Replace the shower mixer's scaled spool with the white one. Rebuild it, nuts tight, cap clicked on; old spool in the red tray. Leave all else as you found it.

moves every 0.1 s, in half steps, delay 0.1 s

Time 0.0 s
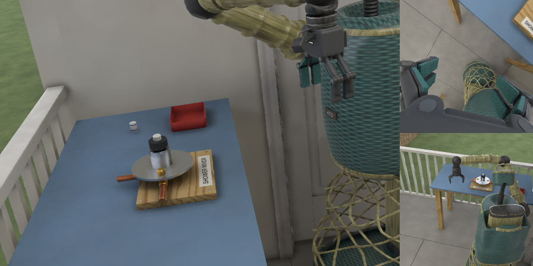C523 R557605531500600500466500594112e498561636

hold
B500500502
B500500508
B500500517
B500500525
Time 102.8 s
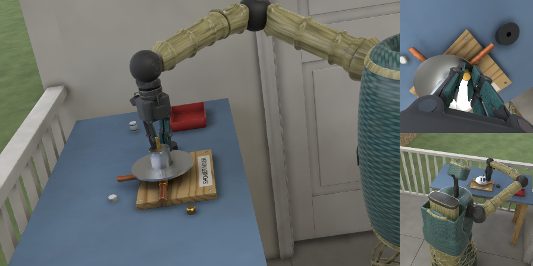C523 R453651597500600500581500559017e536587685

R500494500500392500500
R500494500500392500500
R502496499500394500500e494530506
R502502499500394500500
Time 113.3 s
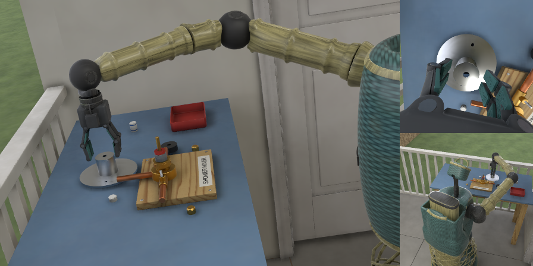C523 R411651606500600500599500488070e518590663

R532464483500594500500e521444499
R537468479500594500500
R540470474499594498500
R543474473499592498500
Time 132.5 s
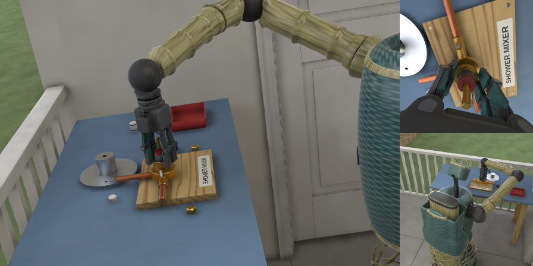C523 R454653582500600501595500468046e530578673

R499500496498392501500
R499500496500392500500
R499500496500392500500
R499500496498392501500
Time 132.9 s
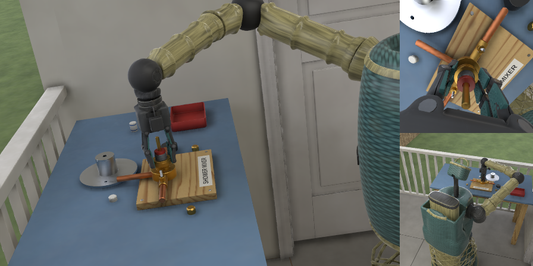C523 R454653582500600501593500536046e529583675

R499500496499392498500e491540510
R499500496500392500500
R499500498500392500500
R501500497500392500500
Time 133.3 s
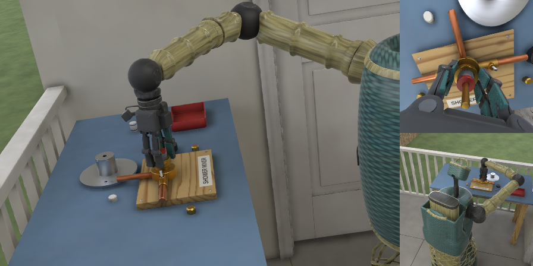C523 R454653582500600500539500592046e528591677

R501500497500392500500
R501500497500410500500
R499500498500450500500
hold
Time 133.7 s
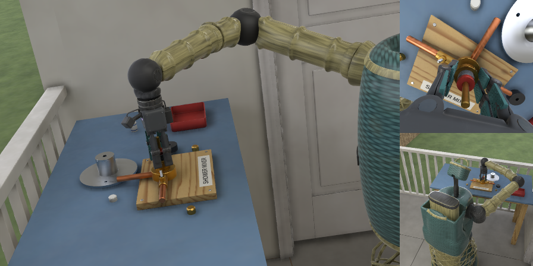C523 R454653582500600500469500595046e526596678

hold
R500500500500500500510
R500500500500500500508
hold
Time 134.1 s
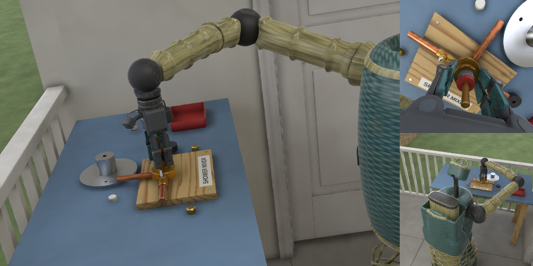C523 R453653582500600500468500595054e526596678

hold
R502500499500504500500
R502500499500536500500
R499500498500578500500
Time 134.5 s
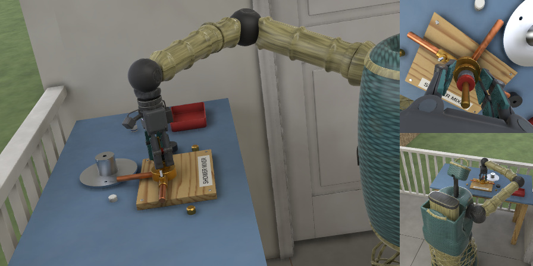C523 R454653582500600500478500598054e527595678

R499498498500602500500e502480495
R499498498500606500500
R500500500499606498500
R500500500500606500500
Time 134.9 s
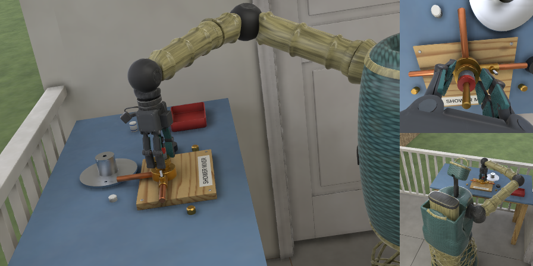C523 R453653582500600500544500590054e527592677

R502498499500606500500
R502500499500606500500
R500500500500608500500
R499498498500608500500
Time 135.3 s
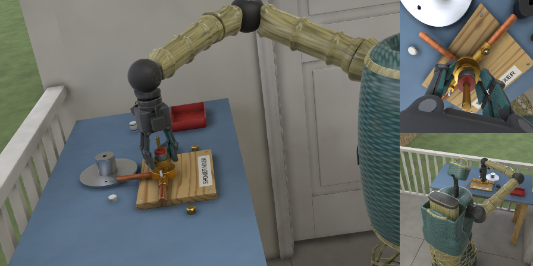C523 R454653582500600500595500532054e529585676

R499498498498606501500e508474491
R500500500498606501500
R500500500500606500500
R502498499500606500500
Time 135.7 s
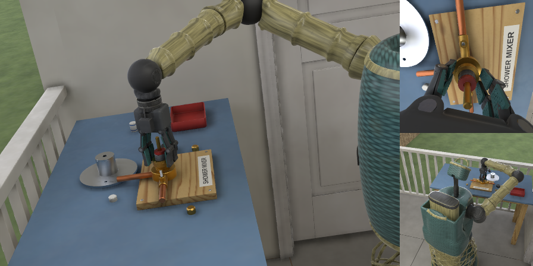C523 R453653582500600500589500454054e530578673

R501498497500606500500
R500498500500608500500
R500500500500608500500
R499498498500608500500
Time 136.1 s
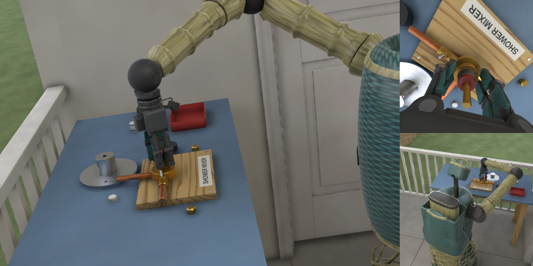C523 R453653582500600500519500402054e533567668

R501498497500610500500
R500500500500612500500
R500500500500604500500
R500498500500566500500
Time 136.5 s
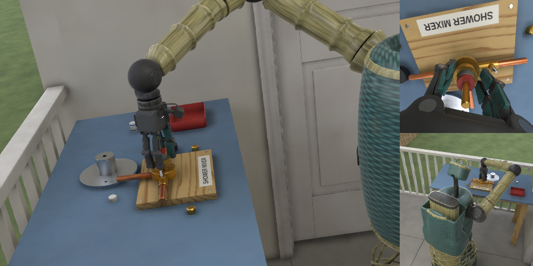C523 R453653582500600500449500414054e535560663

hold
R500500500
hold
R499500498500500500460
